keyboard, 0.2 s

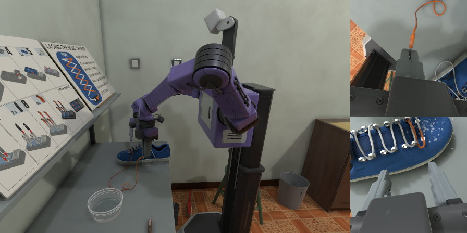R -212 472 996, 3 79 -61, -100 4 0, 60. L -111 395 693, -3 100 -2, -69 0 72, 2. Base. Camera 567, 1 31 95, 100 -2 0

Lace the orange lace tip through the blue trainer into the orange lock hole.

R> f1 q1 L> a3 f39 w27 i1 q11 l1 x2
